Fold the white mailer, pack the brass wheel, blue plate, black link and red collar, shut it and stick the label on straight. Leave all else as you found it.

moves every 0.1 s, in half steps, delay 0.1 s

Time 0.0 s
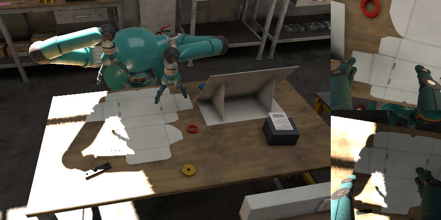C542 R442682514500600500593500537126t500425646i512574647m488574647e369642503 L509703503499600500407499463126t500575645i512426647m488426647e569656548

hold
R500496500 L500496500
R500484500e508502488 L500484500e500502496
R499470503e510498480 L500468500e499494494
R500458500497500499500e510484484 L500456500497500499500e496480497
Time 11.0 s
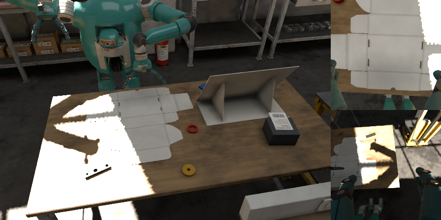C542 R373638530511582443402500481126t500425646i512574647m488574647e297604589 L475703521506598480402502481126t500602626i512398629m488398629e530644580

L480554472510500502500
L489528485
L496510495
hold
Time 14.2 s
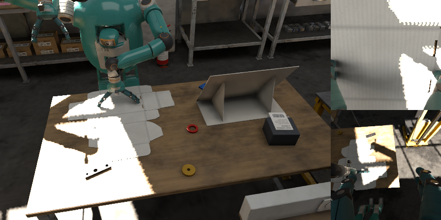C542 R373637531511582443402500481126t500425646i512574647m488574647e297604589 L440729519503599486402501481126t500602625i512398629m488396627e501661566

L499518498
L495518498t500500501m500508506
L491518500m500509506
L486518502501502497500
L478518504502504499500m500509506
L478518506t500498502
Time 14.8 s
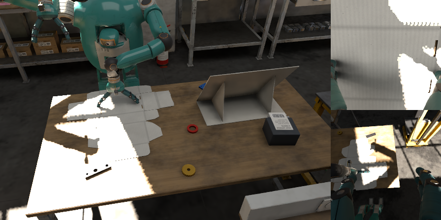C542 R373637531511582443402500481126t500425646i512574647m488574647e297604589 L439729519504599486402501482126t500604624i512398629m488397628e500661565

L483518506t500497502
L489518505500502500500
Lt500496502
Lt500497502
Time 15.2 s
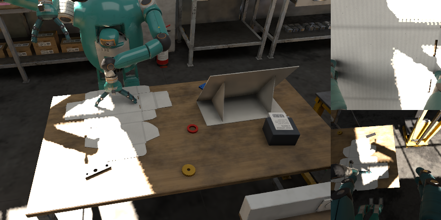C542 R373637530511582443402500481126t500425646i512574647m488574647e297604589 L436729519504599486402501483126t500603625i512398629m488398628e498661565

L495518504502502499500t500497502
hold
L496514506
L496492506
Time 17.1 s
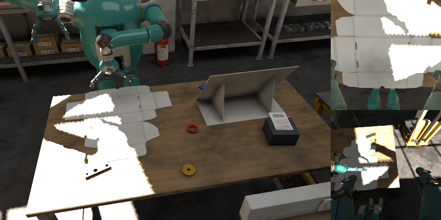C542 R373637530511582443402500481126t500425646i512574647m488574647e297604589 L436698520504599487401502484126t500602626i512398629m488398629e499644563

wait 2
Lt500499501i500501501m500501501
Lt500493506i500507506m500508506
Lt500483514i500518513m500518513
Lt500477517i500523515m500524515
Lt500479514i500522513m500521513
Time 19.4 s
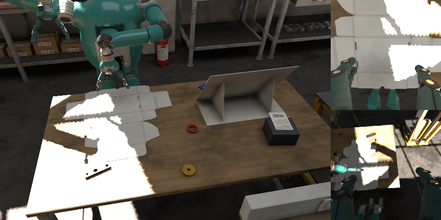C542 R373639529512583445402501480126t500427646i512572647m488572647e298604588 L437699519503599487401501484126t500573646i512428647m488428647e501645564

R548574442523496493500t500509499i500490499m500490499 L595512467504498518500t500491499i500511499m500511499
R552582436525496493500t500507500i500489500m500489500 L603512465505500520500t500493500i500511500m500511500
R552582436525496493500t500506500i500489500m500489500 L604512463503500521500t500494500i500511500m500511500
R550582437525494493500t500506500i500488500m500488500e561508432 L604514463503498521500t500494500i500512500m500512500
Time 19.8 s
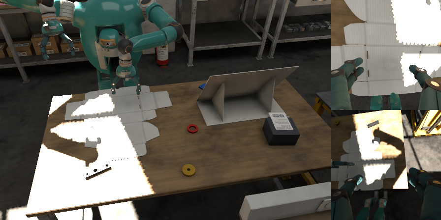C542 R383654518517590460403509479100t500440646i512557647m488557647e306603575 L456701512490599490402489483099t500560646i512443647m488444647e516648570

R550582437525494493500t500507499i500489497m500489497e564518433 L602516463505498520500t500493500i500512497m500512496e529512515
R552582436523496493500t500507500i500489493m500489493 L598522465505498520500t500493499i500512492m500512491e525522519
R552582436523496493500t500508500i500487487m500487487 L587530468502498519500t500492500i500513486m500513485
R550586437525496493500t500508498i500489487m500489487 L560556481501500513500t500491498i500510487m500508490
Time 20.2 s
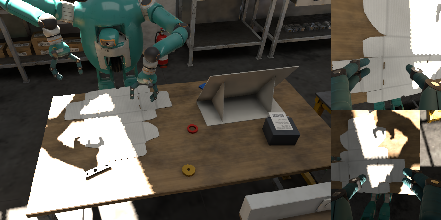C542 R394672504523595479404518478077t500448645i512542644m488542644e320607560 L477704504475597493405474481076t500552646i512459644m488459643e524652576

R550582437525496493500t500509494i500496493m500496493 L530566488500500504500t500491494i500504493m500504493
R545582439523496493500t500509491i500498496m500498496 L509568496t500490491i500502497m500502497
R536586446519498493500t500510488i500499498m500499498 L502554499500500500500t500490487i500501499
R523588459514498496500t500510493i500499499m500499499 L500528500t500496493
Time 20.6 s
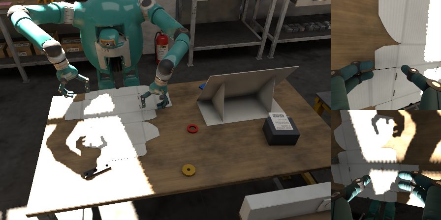C542 R405690491528596499406527479057t500459641i512533633m488533633e337622545 L486718501470595494407469480056t500541641i512468632m488468632e524660577

R510588473508498498500t500509500i500494497m500494497 L498510501t500498495
R500586485504500498500t500498501i500500499m500500499 Lt500498496i500500499
R489584492t500499496e510544493 Lt500497499
R489572494t500502497i500498500m500498500 Lt500496501i500503499m500503499
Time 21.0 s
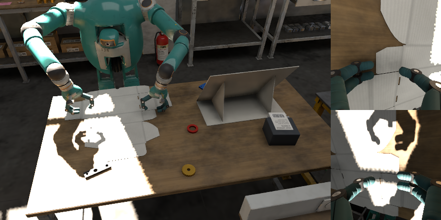C542 R408709485530595507407531480043t500469635i512529630m488529630e347637540 L486722501470595494407469480049t500535631i512469631m488469631e524661577

R490554498t500499498i500501501m500501501 Lt500499500i500501500m500500499
R496530500t500500498 Lt500500498i500499500m500499500
hold
R500500500 Li500499500
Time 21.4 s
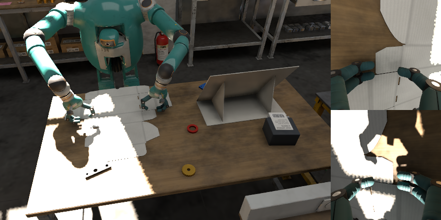C542 R407721485530595507407531480045t500467632i512530631m488530631e348643539 L486722501470595494407469480045t500532631i512470630m488470630e524662577

hold
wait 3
L500498500
hold
hold
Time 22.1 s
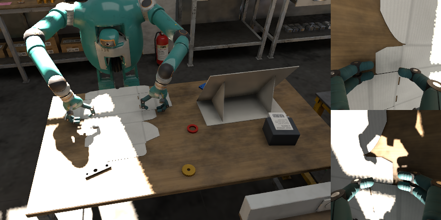C542 R407721485530595506407531480046t500468630i512531631m488531631e348643540 L486721501470595494407469480047t500533629i512469630m488469631e524661577

hold
R504510500 L502510499
R507520501 L501520497
R509524500 L501526497
R508520498 L501520497
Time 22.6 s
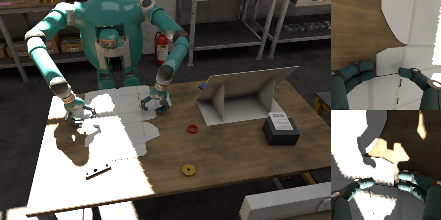C542 R408724485530595507407531480046t500468630i512531631m488531631e349644539 L486724501470595494407469480047t500533629i512469630m488469631e523662577

L502512499
R501506502i500501500m500501500
hold
hold
R508506503 L490506498
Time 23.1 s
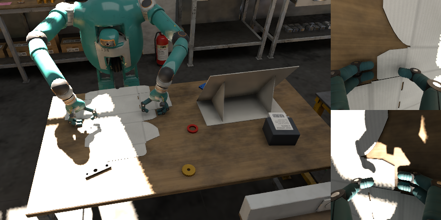C542 R408725484530595506407531480046t500468630i512530630m488530630e350646539 L486726500470595494407469480047t500533629i512469630m488469630e522664577

R518506505i500502501m500502501 L483508497
R525506506 L476508496
R524506504 L475506494i500499501
R520500504 L480500494
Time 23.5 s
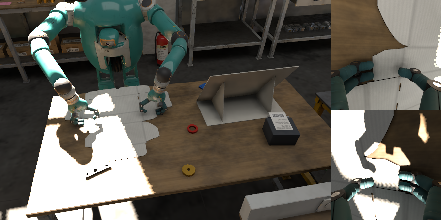C542 R411725485529595506407530481048t500468630i512533630m488533630e352646539 L484726500471595493407470480048t500533629i512468630m488468630e521664576

R515496504 L482496495
R512492503i500496501m500496501 L485490496i500504501m500504501
R512486503m500494501 L488486497i500506501m500506501
R512478503i500493500m500493500 L488480497i500507500m500507500
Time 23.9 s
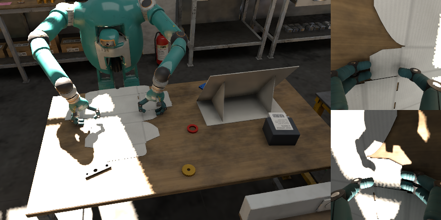C542 R412724485529595506407530481052t500468630i512537632m488537632e352645539 L482725500471595494407470480052t500533629i512463632m488463632e520663575

R513474505i500492499m500491499 L486474498i500509499m500509499
R516474506i500490498m500490498 L483472497i500510498m500510498
R520472506m500489498 L479472497i500511498m500511498
R528470507i500489497m500488497 L473470495i500511497m500511497
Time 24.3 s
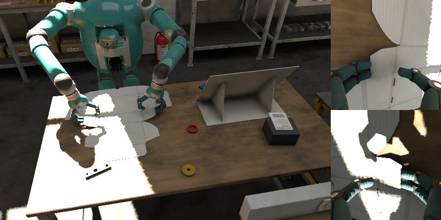C542 R412719485529595506407530481052t500468630i512536632m488537632e352642539 L482720500471595494407470480051t500533629i512464632m488464632e521661575

R532472507i500489497m500488497 L468470493i500511497m500511497
R537476509i500489497m500488497 L461476492i500510497m500510497
R542482509 L458482491m500509498
R544488510 L456488490m500506500
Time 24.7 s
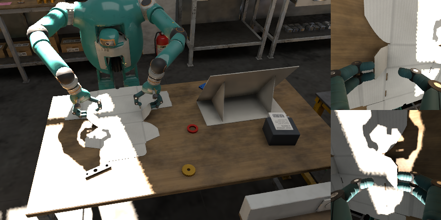C542 R417712486529595506407530481043t500467630i512527628m488528628e353639539 L477713499471595493407470480043t500533629i512472628m488472628e519657573

R542494509i500499502m500497502 L458494491i500502502m500502502
R536504507i500502503m500501503 L463504491i500498503m500499503
R531516505501502497500i500505504m500504504 L470516492501496502500i500496504m500496504
R534526502502516499500i500508505m500507505 L468526488503482501500i500493505m500493505
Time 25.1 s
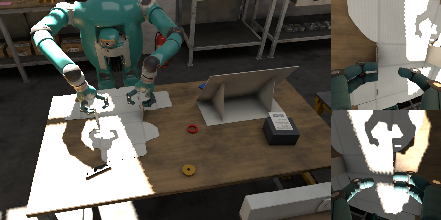C542 R425710488530595506407531481037t500467630i512522627m488522627e358637539 L470710497470595493407469480037t500533629i512478627m488478627e515656571

R536534497504534503500i500510506m500509506 L467536482504466500500i500490506m500490506
R536536492505552502500i500508503m500511506e529500500 L472542478506448499500i500490504m500487507
R534516488504566500500i500504500m500507502 L473518475504434500500i500496500m500492502
R527520492505576502500m500504500 L477520480505424502500
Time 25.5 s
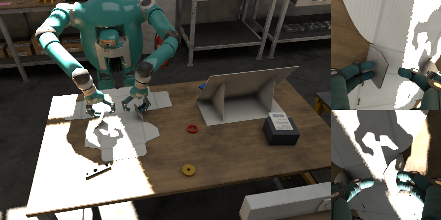C542 R432716487530595500405530509046t500468630i512531632m488531633e364639538 L464717493473596489417471453047t500533629i512469632m488468633e511659568

R523532492508582503500i500500499 L483530482507418501500
R516534488508578503500i500500499m500500499 L492534482507420501500m500501499
R509532487505570502500m500499499 L497534484506430499500
R506528493503548501500m500499499 L498528492504452500500m500502499
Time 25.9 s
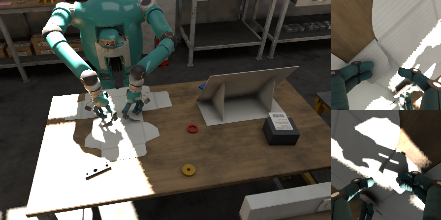C542 R436722485525596490425526561048t500467630i512531631m488534632e371638539 L461722489482596480457474414048t500533629i512469631m488466632e506660567

R504522498503526501500m500499499 L498522496503474501500m500502499
R503516501m500499500 Lm500502500
L497514499500498500500
R504512500500500500500m500500502
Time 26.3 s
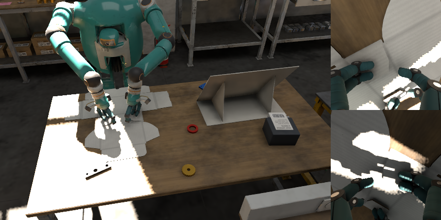C542 R436724484522597487437524574047t500467630i512531630m488532629e375639540 L461725489485597480472476407047t500533629i512470630m488468629e504661567

Rm500500502 L496512497m500501502
Ri500501501 Li500498501m500501503
R502506499499498498500m500500503 L496508497498502501500
R496486500499484498500 L503486501496514502500i500497501
R487458501497470499500m500500503 L511460506496530500500m500501504
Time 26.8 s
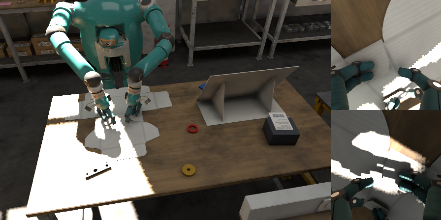C542 R436724484522597487437524573046t500467630i512530630m488531629e374639540 L461725489485597480472476407046t500533629i512470630m488468629e504661566

R477426502495456498500m500500502 L523428511493544499500i500499500
R470416512494448496500m500500501 L526416523494552501500m500500501
R459436539496448497500m500500499 L524434553496552500500i500501500m500500499
R448460564496450497500e412448510 L521458578496550500500m500500498
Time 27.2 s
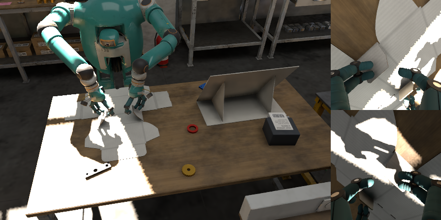C542 R432711485526596491418527551047t500467630i512531631m488532632e365632540 L465712491480596481447473420047t500533629i512468631m488469633e511655569

R442480584496456497500 L518482600496544502500
R441494596497464499500 L512496611498538501500m500499499
R442500598497466499500 L510500617498534501500
R442500598499466498500 L509502615498534501500
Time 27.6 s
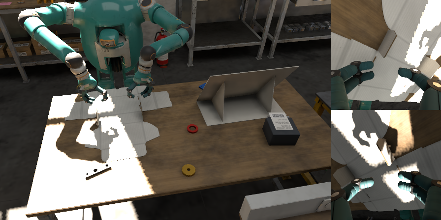C542 R421705502530595497407530521047t500468630i512531631m488531631e346621543 L468706511474595485424470443047t500533629i512468631m488469631e529654579

R440502599500466500500 L511504614500534500500
R442504598498466501500e430482535 L511504614500534500500
R443510595497466499500e436488534 L511510609498534501500
R445520585499470498500e442498531 L512520601498532501500
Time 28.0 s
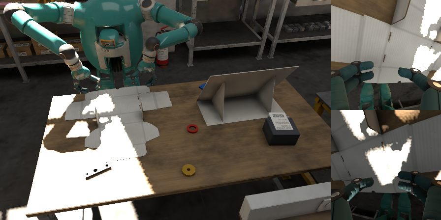C542 R408705523530595502405530496047t500468630i512531631m488531631e329617550 L471706536471595490412470465047t500533629i512469631m488469631e542653594

R455548559502480499500 L516548572500522500500
R468564526500488500500 L518562538500510500500
R477572508 L517570517503504501500
R487554500 L513554505
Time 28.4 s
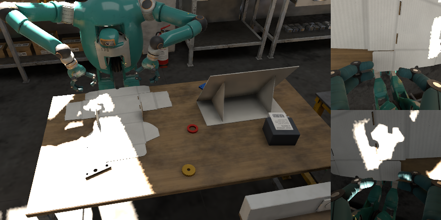C542 R398714536531595506407531481047t500468630i512531631m488531631e320620554 L474715552470595493407469480047t500533629i512469631m488469631e549654605

R493530499 L507532501
hold
hold
hold
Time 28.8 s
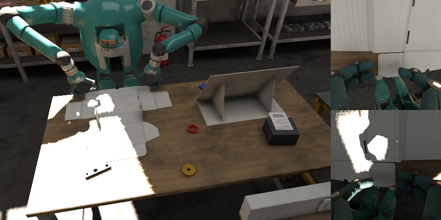C542 R396721536531595506407531480047t500468630i512531631m488531631e320623553 L476722552470595493407469481047t500533629i512469631m488469631e549658606

R499516498 L497514499
R500528500 L493528499
R508526503 L488528497
R517514503 L482516495
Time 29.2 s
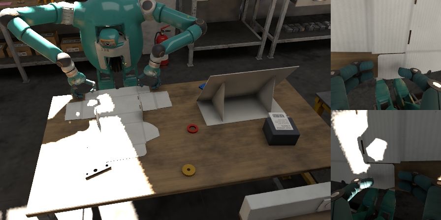C542 R396724536530595506407531480047t500468630i512531631m488531631e321625552 L475725552470595494407469481047t500533629i512469631m488469631e548660606

R522508505 L476508496
R522506505e523498487 L476506496
R517500503 L481502498
R512494503 L486496498m500502501
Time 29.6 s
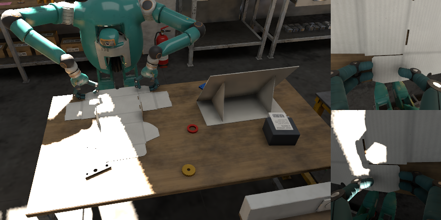C542 R399725537529595506407530480049t500468630i512533630m488534630e324625550 L472726551471595493407470480049t500533629i512467630m488467630e546661602

R510488502i500496501m500495501 L488490499i500504501m500504501
R510484502i500494500m500494500 L488486499i500506500m500506500
R510478502i500492499m500492499 L489480501
R512476503i500491498m500491498 L488478499i500509499m500509499
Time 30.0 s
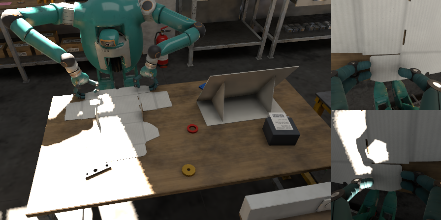C542 R400724537529595506407530480052t500468630i512537632m488537632e324624550 L471724551471595494407470480052t500533629i512463632m488463632e546661602

R515474504i500490498m500490498 L486474498i500510498m500510498
R520472504i500489497m500489497 L483472497i500511498m500511498
R524470504i500489497m500488497 L476470496i500512498m500511498
R529470506i500488497m500487497 L471472494i500512498m500512498
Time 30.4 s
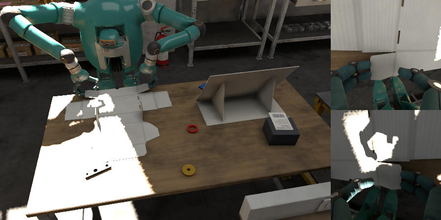C542 R401718537529595506407530480051t500468630i512536631m488536631e324621551 L470719551471595494407470480051t500533629i512464632m488464632e546659601

R534474506i500489498m500488498 L464474493i500512498m500512498
R539480508i500491499m500490499 L461480492i500511498
R541488507 L458488491
R538492506i500499502m500498502e531492490 L458494491i500504501
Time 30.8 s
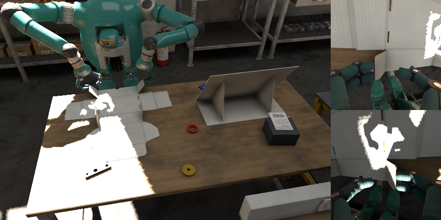C542 R406711538529595506407530480041t500467630i512525627m488526627e326618551 L466712550471595493407470480042t500533629i512473628m488473628e544657597

R534502506i500503504m500502504e533494489 L464506493i500499503m500499503
R530514504502504499500i500505505m500505505 L470516492501498502500i500496504m500495504
R532524503505518502500i500507505m500507505 L471526489504484500500i500493505m500492505
R534532497509534505500i500511506m500510506 L468534484511466499500i500489506m500489506
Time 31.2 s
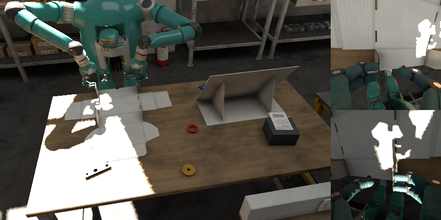C542 R414710540530595506407530481036t500468630i512521627m488521626e333616549 L458711548470595493407469480035t500533629i512480626m488480626e539658591

R535538490512550508500i500511504m500513506 L469538477514448498500i500488505m500487506
R536522488512562508500i500505500m500508502 L475522474516436497500i500494500m500492502
R529526491516572510500i500501499m500505501e564494490 L479526479518426496500i500498499m500495501
R524532489518578511500m500503500 L484534481521422497500
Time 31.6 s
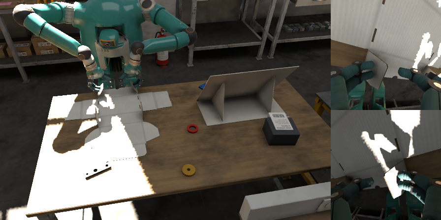C542 R421716538526596504405525516047t500468630i512531632m488532632e344617545 L452717544474596494419475446047t500533629i512469632m488467632e532663584

R516536488517576512500i500500499m500501499 L492536482521424497500m500499500
R510534489514568511500m500499499 L497536484518432496500m500501499
R506528493511548508500m500498499 L498530490512454497500m500502499
R503522496506526504500m500497499 L496522497505476497500m500503499
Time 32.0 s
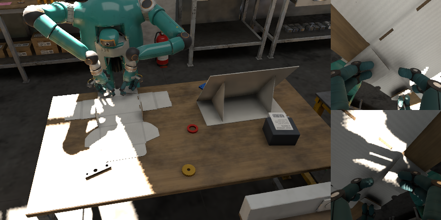C542 R424723536520598503426513566048t500467630i512531631m488535632e356618543 L450724540480598496459488409049t500533629i512469631m488465632e526667581

R502514499 L497516499502490499500m500503500e497502499
Rm500497500 L496514500m500503501
Rm500497501 Li500497502m500503501
Ri500502502 Lm500503502
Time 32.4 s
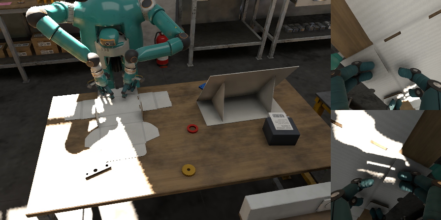C542 R424725536518598504434509575047t500468630i512530629m488533630e358619543 L450726540482598497470492405047t500533629i512471629m488466629e525667580

R502504499499498498500i500502503m500497502 L497508499496502502500i500496503m500504502
R496484500496486495500 L504486503493514503500
R486456502492470493500i500503503m500497502 L510458507491530504500
R475426503489458492500 L520428510486542504500i500497502
